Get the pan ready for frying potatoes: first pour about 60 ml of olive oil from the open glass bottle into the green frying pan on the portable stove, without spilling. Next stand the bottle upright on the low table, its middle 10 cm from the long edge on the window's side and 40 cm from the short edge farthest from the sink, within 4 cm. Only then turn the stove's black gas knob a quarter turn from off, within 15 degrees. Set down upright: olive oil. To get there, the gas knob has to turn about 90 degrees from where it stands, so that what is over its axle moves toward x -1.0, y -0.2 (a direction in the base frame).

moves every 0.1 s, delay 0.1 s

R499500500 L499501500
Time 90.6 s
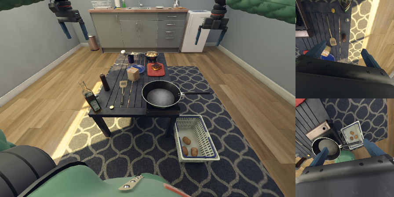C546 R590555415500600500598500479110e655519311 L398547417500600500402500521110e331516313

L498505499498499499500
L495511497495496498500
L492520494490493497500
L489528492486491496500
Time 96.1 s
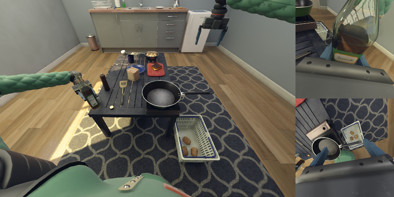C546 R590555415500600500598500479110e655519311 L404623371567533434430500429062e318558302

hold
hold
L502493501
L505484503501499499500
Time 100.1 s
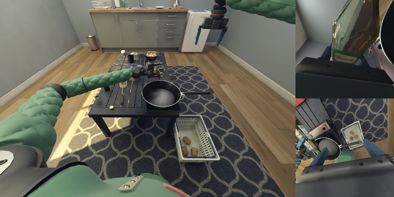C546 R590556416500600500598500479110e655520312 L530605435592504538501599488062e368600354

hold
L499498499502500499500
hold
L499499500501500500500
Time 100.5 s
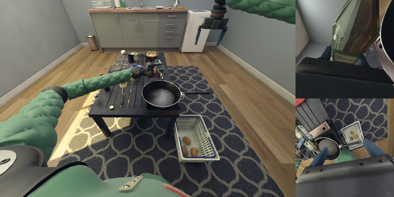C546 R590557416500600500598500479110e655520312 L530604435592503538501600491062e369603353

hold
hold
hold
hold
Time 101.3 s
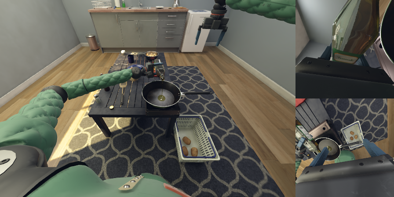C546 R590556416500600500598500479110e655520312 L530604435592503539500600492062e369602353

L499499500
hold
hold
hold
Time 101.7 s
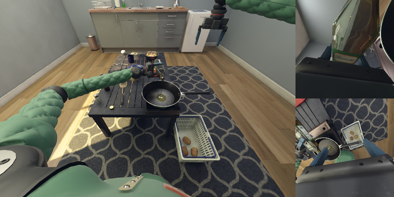C546 R590557416500600500598500479110e655520312 L530604435592503539500600492062e369602353

hold
hold
hold
hold
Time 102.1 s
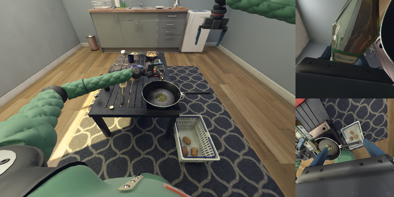C546 R590557416500600500598500479110e655520312 L530604435592503539500600492062e369602353

hold
hold
hold
hold
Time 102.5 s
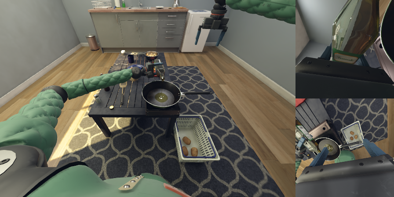C546 R590557416500600500598500479110e655520312 L530604435592503539500600492062e369602353

hold
hold
hold
hold
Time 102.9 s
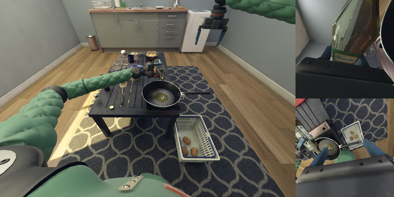C546 R590557416500600500598500479110e655520312 L530604435592503539500600492062e369602353

hold
hold
hold
hold
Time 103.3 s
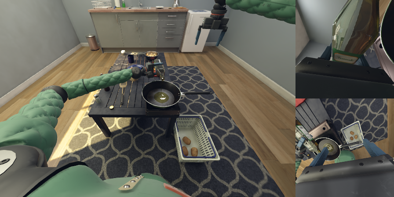C546 R590557416500600500598500479110e655520312 L530604435592503539500600492062e369602353

hold
hold
hold
hold
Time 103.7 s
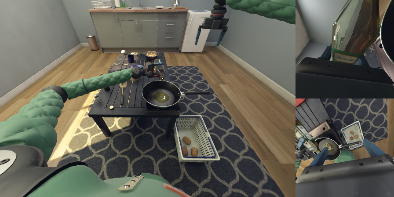C546 R590557416500600500598500479110e655520312 L530604435592503539500600492062e369602353

hold
hold
hold
hold
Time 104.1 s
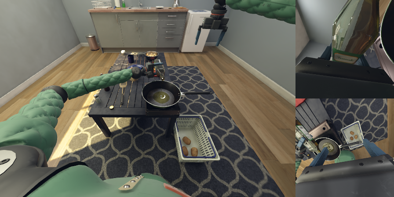C546 R590557416500600500598500479110e655520312 L530604435592503539500600492062e369602353

hold
hold
hold
hold
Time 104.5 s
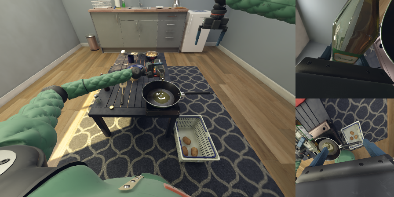C546 R590557416500600500598500479110e655520312 L530604435592503539500600492062e369602353

hold
hold
hold
hold
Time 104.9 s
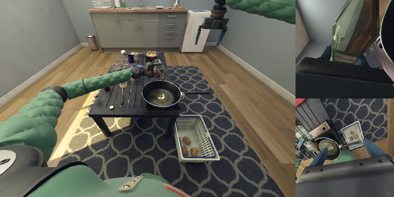C546 R590557416500600500598500479110e655520312 L530604435592503539500600492062e369602353

L499499500499500500500
L498499500494500499500
L497498500489500499500
L494499501485500499500
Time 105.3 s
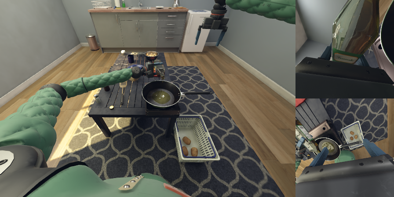C546 R590557416500600500598500479110e655520312 L530604435592505538501599485062e368600354

L491498502484500499500
L488498502483501499500
L485497503483501499500
L482496504484501499500e493477501
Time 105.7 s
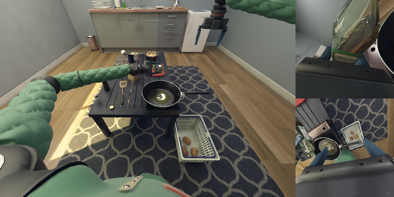C546 R590557416500600500598500479110e655520312 L526604436593513535502591459062e365588356

L478494505483501499500
L474493507483501499500
L469493508484501499500
L464493510484502499500
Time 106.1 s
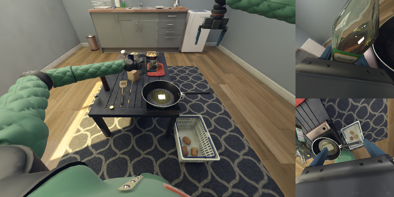C546 R590556416500600500598500479110e655520312 L516602439593521529503577437062e360580354

L458493511483502499500e486498489
L453495512484502500500
L449496514485502500500e487503488
L449495514486503500500e489505489
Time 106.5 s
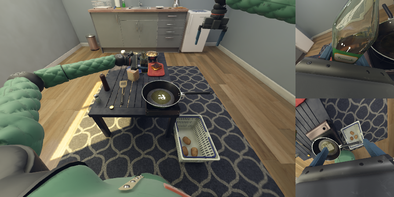C546 R590556416500600500598500479110e655520312 L497600444594527520501558419062e353579349

L447498515486503500500
L449498514488502500500e493505492
L448499514489502500500
L447500515489502500500
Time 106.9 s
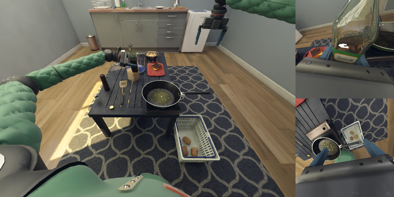C546 R590555415500600500598500479110e655519310 L475598448595530510497540408062e348580342

L449499515490503500500
L449500514490503501500e501504500
L448501514490502501500e501504500
L448504515490502501500
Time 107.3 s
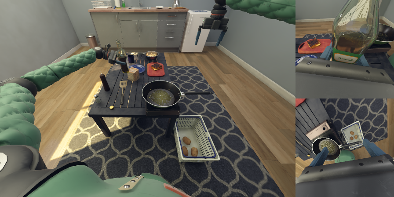C545 R590552418500600500598500479110e655516313 L453595457595532501493523403062e347578343

L449505515491503501500e508506506
L451508514491503500500e510507507
L451514514491502500500e511503510
L454521513492502501500e514508510
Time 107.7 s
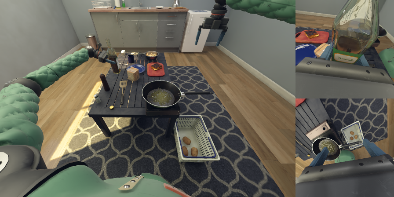C546 R590556415500600500598500479110e655519310 L431601460594532493490509401062e349583342

L461531511493502501500e518515512
L475542507
L486549505499500500500
L494546502
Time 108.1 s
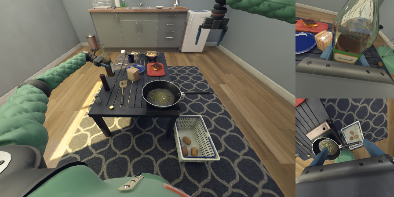C546 R590555415500600500598500479110e655519310 L416616464594532488488500401062e356588346

L497540501
L497528500
L499518499
L499511500
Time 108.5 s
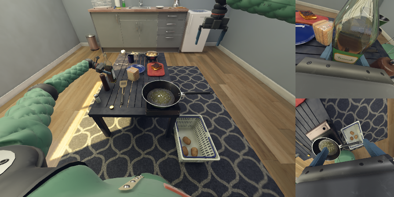C546 R590555415500600500598500479110e655519310 L415631465594532488488500401062e361595347

L499506500
hold
L499500500
hold
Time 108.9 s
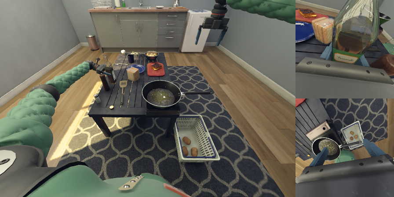C546 R590555415500600500598500479110e655519310 L415634465594532488488500401062e361597347

hold
hold
hold
hold
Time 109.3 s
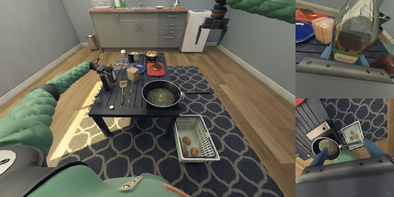C546 R590555415500600500598500479110e655519310 L415634465594533488488500401062e362597348

hold
hold
hold
hold
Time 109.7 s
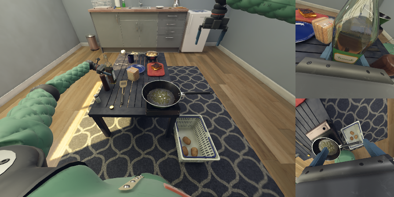C546 R590555415500600500598500479110e655519310 L415634465594533488488500401062e362597348

hold
hold
hold
hold
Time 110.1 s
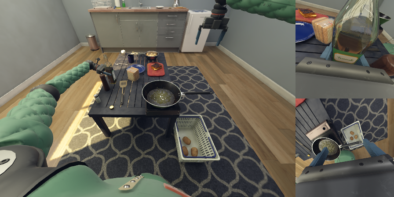C546 R590555415500600500598500479110e655519310 L415634465594533488488500401062e362597348

hold
hold
hold
hold
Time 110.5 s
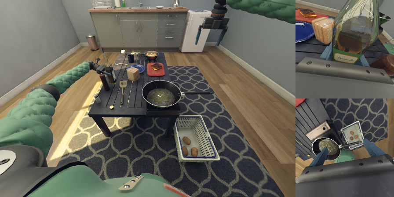C546 R590555415500600500598500479110e655519310 L415634465594533488488500401062e362597348

hold
hold
hold
hold
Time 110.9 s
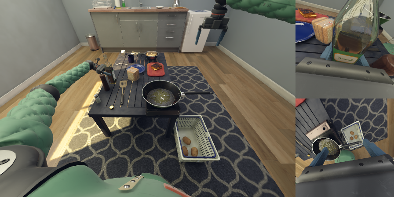C546 R590555415500600500598500479110e655519310 L415634465594533488488500401062e362597348

hold
hold
hold
hold
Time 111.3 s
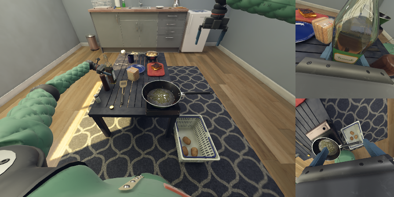C546 R590555415500600500598500479110e655519310 L415634465594533488488500401062e362597348

hold
hold
hold
L499500499
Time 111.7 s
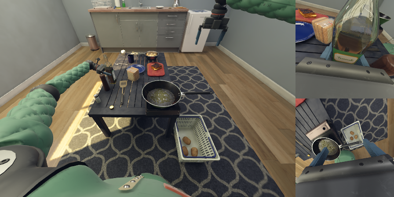C546 R590555415500600500598500479110e655519310 L415634465594533488488500401062e362597348

L499502499
L499504500
L499505500e501497502
L499505500
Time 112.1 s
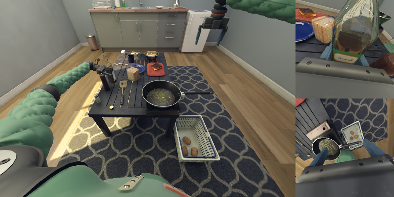C546 R590555415500600500598500479110e655519310 L415635465594532488488500401062e362597348

L499504500
L499505499
L499504499
L499499500
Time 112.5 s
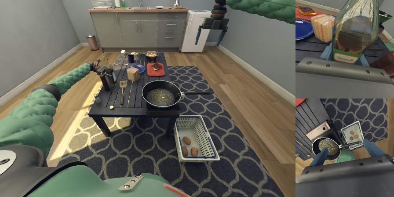C546 R590556415500600500598500479110e655519310 L415638465594533488488500401062e363598348

hold
hold
hold
hold
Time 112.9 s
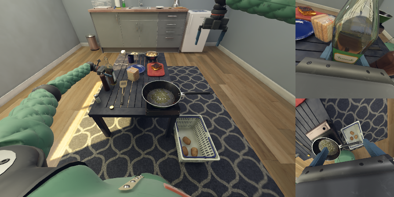C546 R590556415500600500598500479110e655519310 L415638465594533488488500401062e363598348

hold
hold
hold
L499499499500500500524
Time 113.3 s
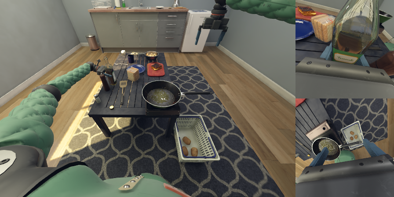C546 R590556415500600500598500479110e655519310 L415638465594533488488500401062e363598348

L499500499
hold
hold
hold
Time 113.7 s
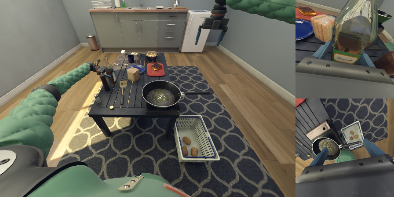C545 R590552418500600500598500479110e655516313 L415634468594533488488500401086e363594351

L496500501
L489497501
L479493502
L470489503
